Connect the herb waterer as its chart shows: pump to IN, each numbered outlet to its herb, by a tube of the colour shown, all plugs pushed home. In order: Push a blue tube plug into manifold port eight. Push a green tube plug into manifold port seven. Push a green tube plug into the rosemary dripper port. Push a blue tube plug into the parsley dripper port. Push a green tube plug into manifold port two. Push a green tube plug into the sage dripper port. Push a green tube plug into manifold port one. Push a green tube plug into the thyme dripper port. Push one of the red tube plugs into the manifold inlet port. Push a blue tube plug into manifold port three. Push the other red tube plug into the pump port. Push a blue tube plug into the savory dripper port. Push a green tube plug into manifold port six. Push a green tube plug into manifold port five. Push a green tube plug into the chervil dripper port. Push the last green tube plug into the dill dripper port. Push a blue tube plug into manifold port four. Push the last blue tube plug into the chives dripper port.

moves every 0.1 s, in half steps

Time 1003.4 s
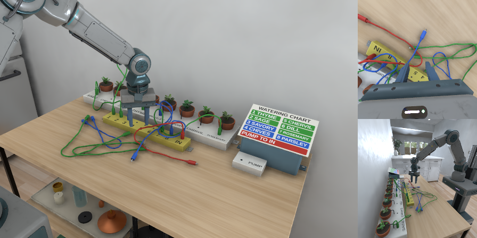C531 R477638460500600500404500474042e416529419

R563516450457456483500e466570568
R566516453460454479500e462574565
R567518456461454475503e457580563
R570520460464454472500e452586558
R574522463466452471500e451590551
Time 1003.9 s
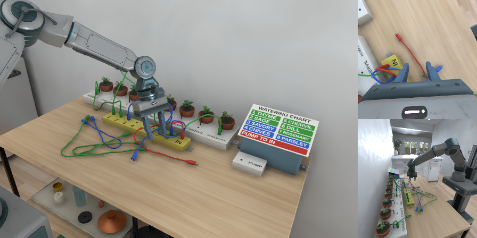C531 R494641448526591469423500436045e406549436

R575524466471452470500e453594546
R576526468474452466500e454596540
R575526472478452465500e458596533
R568524478484456467500e472578522
R552518483488466474500e489550512
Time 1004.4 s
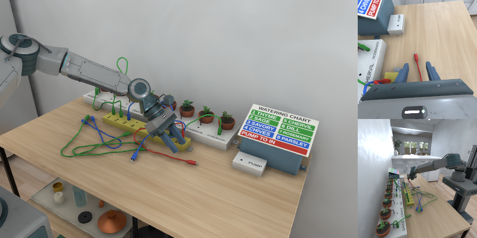C531 R514647441564571470458500409045e395572445

R533514486492478481500e497524505
R517508492
hold
hold
hold
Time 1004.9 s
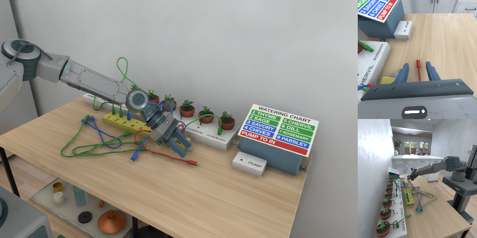C531 R518648440572564475467500406045e395575446

hold
hold
R510512494500500500493
R521524491499500498487
R526534488
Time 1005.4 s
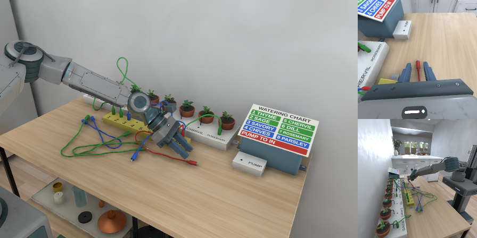C531 R520651439573564474467500406032e397578446

R521540489
R515536491500502500500
R507528496
R502516499
hold
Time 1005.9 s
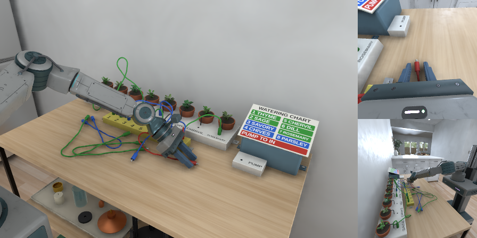C531 R523658437573563474466500406032e401584447

hold
R500504500500500500467
hold
hold
hold
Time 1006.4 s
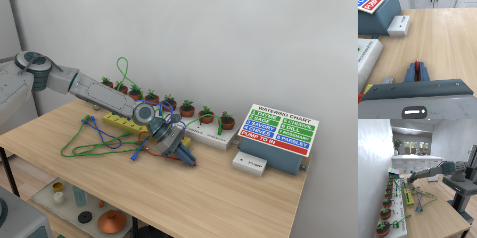C531 R523658437573563473466500406012e401584447

hold
hold
R500484500501502502500
R501462496504508507500
R501438480507522514500
R502432461509536521500e537444487
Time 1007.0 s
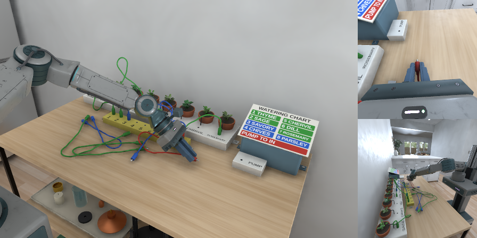C531 R523651435567568470459500409012e402578446

R504446443514548524500e558448482
R508468432520556526500e576460478
R507482427523558524500e586464473
R507488427525558523500
R508490430528556520500
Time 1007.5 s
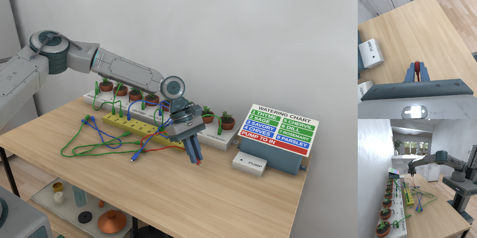C531 R525642418531586459420501441012e422566440

R510490437529556516500
R512490447532556512500
R514490454534556511500
R518488463535556507500
R522488473536556503500
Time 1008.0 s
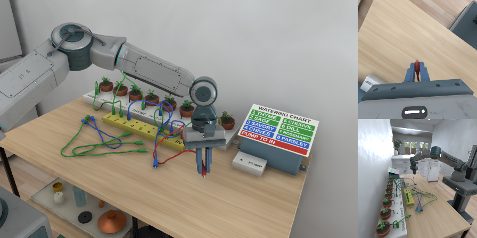C531 R528640404504598479400502491012e442559428

R526488488537554499500
R531488500536554495500
R535488515538552489500
R539488533537552485500
R545488555538552483500
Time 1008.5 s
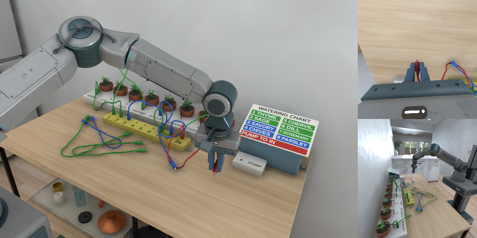C531 R537637406508599512409503541012e450553419

R551488573537550479500
R557490583534548474500
R558492586532548471500
R556506577526540472500
R554522564521528475500
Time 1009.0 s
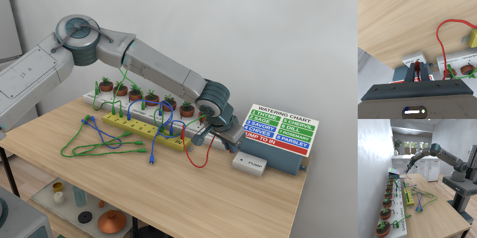C531 R552635427540586531436502577012e447553422

R549538548513516481500
R540544535508506486500
R532542527507502489500
R524534519504500493500
R514520510
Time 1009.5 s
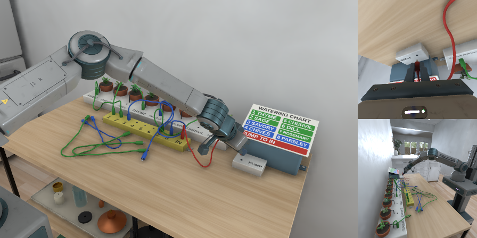C531 R563645436552578534443502582012e452563423

R503508503
hold
hold
hold
Re503492495
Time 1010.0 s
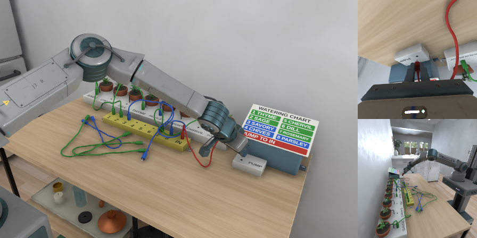C531 R563646436553578534443503582012e452564423

Re512470476
R502498499e521456460
Re525454451
Re526456449
Re524462448
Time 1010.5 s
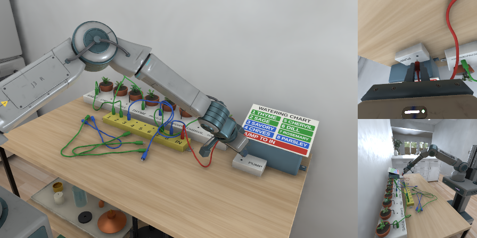C531 R563647436553578534443503582012e458554413

Re524468448
R500498500e521472450
Re523476450
Re523482452
Re520486456
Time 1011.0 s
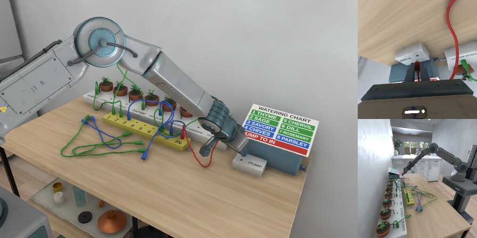C531 R563647436552578534442503582012e464547399

R500498500
hold
hold
hold
hold
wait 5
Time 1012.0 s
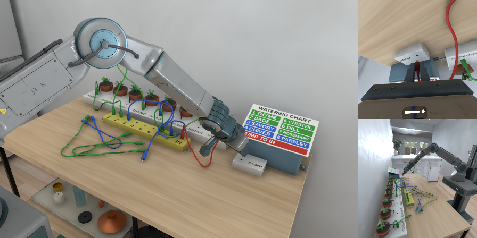C531 R563646436552578534442503582012e465546396

R498508499504502499500e516498471
R496514499508502500500e524500455
R499516496e521504466
R500516500e515508483
R499518502e511510488
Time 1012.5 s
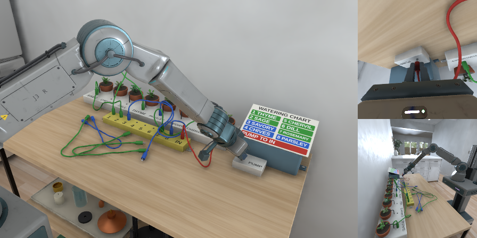C531 R563650437552577537443499582012e470547390

R499520498e514512485
R499526498e514512485
R497530495e514514487
R497528495e509514496
Re502510509
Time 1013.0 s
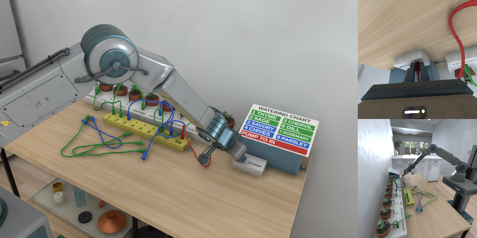C531 R563652437553576538443499582012e473549385

R499510498
R501500498
R500498500
hold
hold
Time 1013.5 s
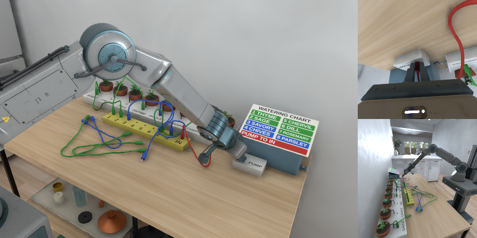C531 R563652437552577537443499582012e471549389

hold
hold
R501496498
hold
hold
R501496498501500498510
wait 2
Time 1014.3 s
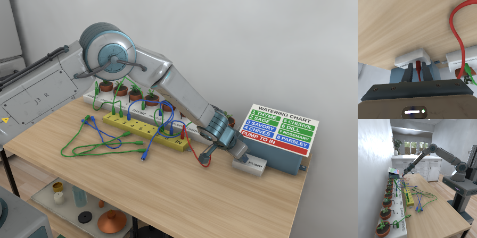C531 R563652436553576537443500582022e471548388

hold
R493492496
R483476487
R468456479499500502500
R454442471
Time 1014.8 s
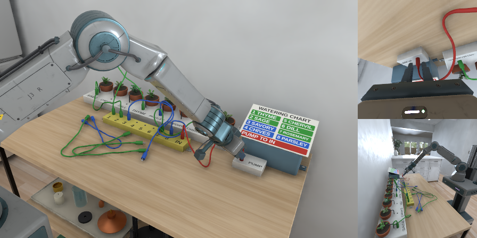C531 R558645433552577537443499582022e468542385

R439446480494494509506
R428466490485488519500
R419480508478484527507e427476582
R407490509472482536500
R394498511462478542505
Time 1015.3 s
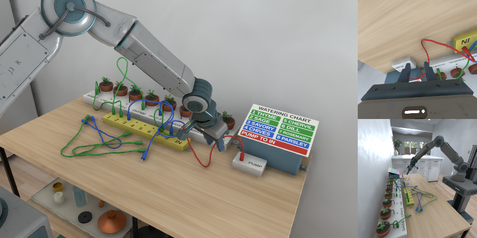C531 R536637432529592528433499574041e451531399

R384508524456474542500
R386512524454472540503
R389516523453472537500e452548582
R392520526450470534500e444568595
R394524532450468532500e441584598
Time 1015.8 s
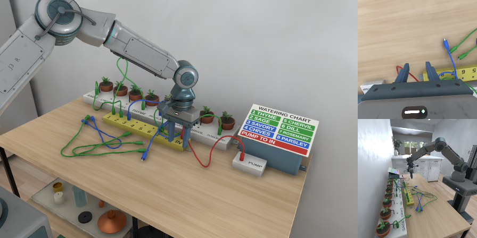C531 R507640439493599488416500554043e436541420

R398526533451470529500e438596593
R404532535452470525500e435606584
R410534534453470521503e439606569
R430528529461474515500e450590549
R451520522473482509500e468562529
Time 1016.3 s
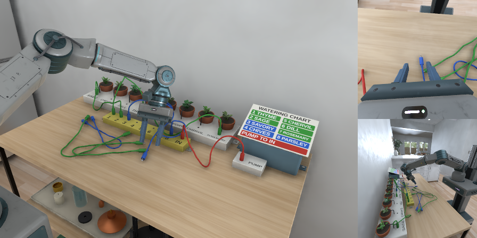C531 R484648447484584448405500530046e420566440

R472512511484490504500
hold
hold
hold
hold
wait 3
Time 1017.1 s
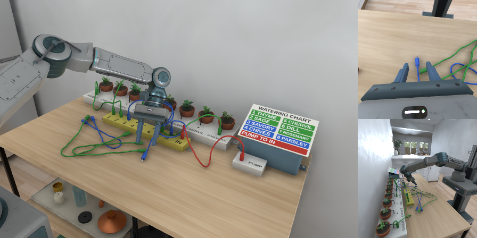C531 R482649448485582444404501528046e418570442

R501502502
hold
R500500500
hold
hold
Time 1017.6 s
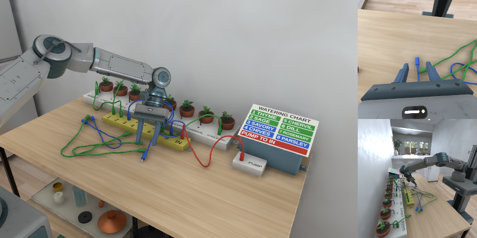C531 R482649449485582444404501528046e418571442

R498512491495502503491
R496524482493502504485
R497534481493502504500
R496536482493502502500
R497534487
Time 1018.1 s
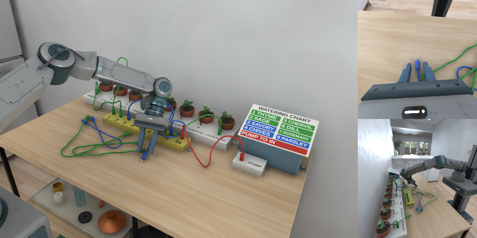C531 R482656444481578440404500529031e420576443

R498526493
R499516498
hold
hold
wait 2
R499502502500500500468
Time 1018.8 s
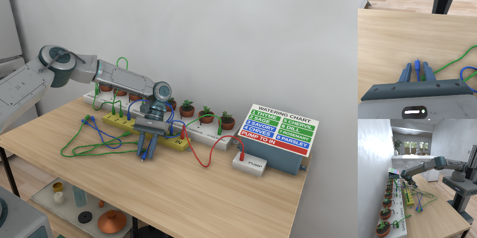C531 R481659444481577440404500529031e420578443

hold
hold
hold
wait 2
R498480501504500501500
R497458503509502498500
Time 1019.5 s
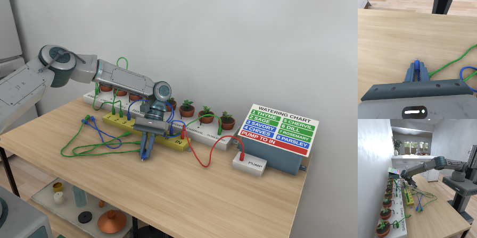C531 R481658444481578440404500529012e419577443

R486436513518506494500
R468430527527510491500
R447444546541514486500
R430464562551520480500
R426476570554522475500
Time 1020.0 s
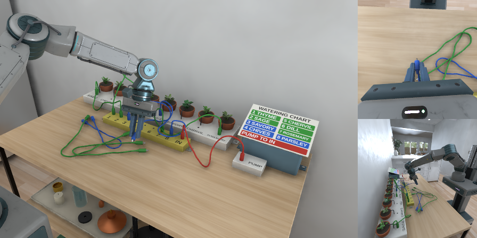C531 R470643454486594469408500540012e404554439

R430480569557522473500e406410455
R455480563557520472500
R488476553556520469500
R535472538552518468500
R576470524548516467500
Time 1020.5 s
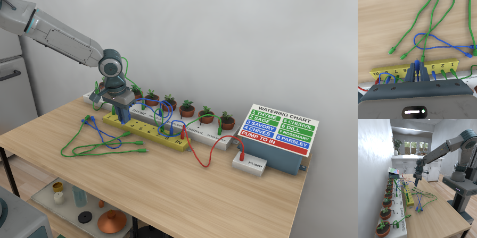C531 R463637469513597521417499556012e387535427

R602472512543514470500
R610474506536512472500
R610478512529510475500e562500500
R603486527524506479500e551526519
R585498547516502486500e544542530
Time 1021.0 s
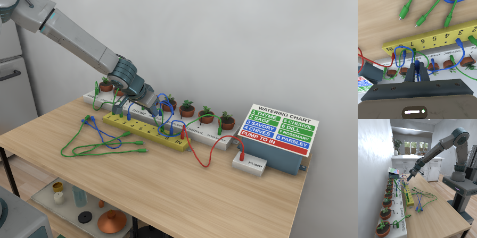C531 R491631473538580546424499565012e401531425

R571506562508500492500e543548534
R561512568505500495500e543552534
R558518565e541556531
R547532556502498499500
R537542547502498499500
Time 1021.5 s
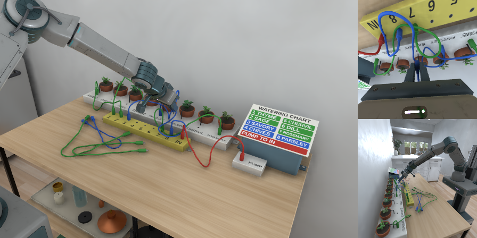C531 R507636489541576550424499565012e412545433

R529544532
R519540522
R510524511
hold
R498500499
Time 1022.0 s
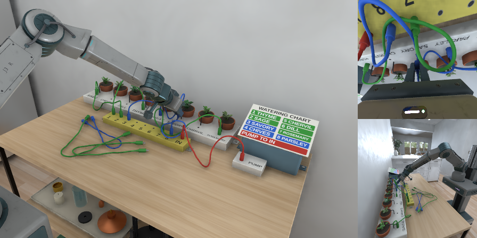C531 R512644494542575551424499565012e417553436

hold
hold
hold
R500506500
R500514500498500501500
R500518500
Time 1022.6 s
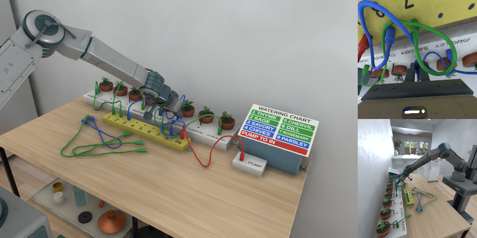C531 R511646494541576550424499565012e418554436

R500518500
R500520500
R499522498
R497526497
R497530495
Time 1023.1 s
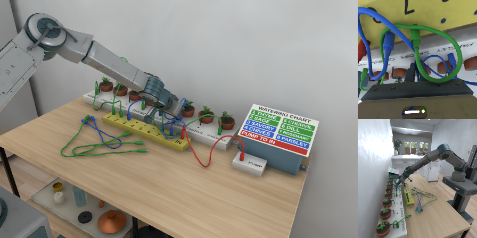C531 R511648494542575551424499565012e418556437

hold
hold
R499508498
R500498500e496502501
R500496500e496502501
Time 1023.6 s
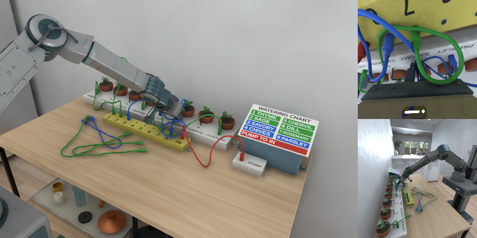C531 R512649494541576550424499565012e418557437

hold
hold
R500496500501500498511
hold
hold
R498502499
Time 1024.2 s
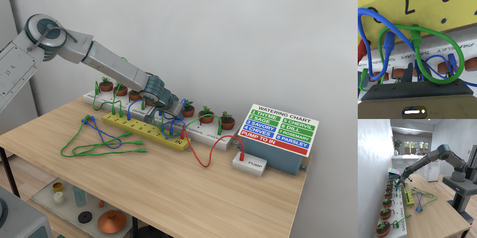C531 R512649494542576550424499565023e418557437

R497500497
R490486489
R483468479
R472450466499498502500
R461440453498496501500
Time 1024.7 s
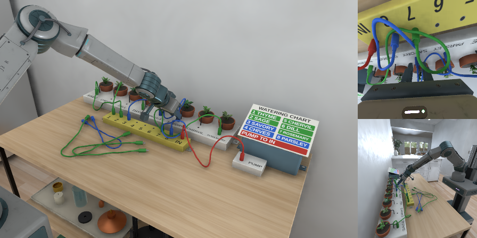C531 R508642490541576550423499564023e414549434

R449446441495490503500e462428465
R441458433491486504503e464434464
R440474429488484499500e460442465
R442484429487482488506e452452469
R451494442483476479500e449470481
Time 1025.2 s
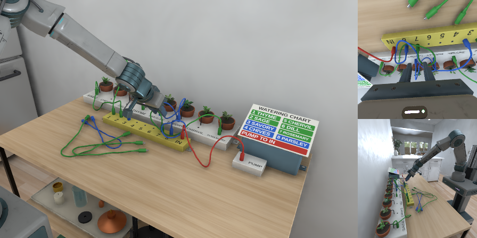C531 R492632472537579549416506554029e403532425

R464500457477470471504e448490495
R475504471470464465500e446508509
R481506477466462462504e442520516
R485508479464460464500e441530520
R484510481462460463503
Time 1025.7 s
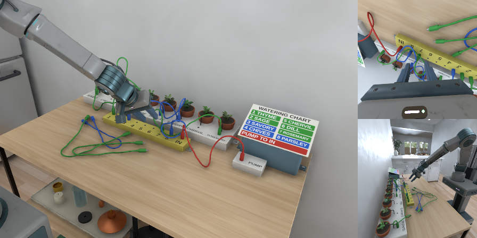C531 R485633464546579541411543516037e388534427

R486510484462460463500
R485512486462460465500
R486514484459460467500e438556523
R488514484457460468504e436564523
R487516486456462470500e439568519
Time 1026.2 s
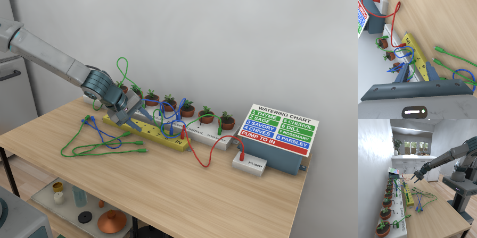C531 R481636459557576532434565464044e371548433

R487518486456462472500e442568516
R487518486454462471500
R489520487453462473500
R488522489453464475500
R488522489451464475500e456570501
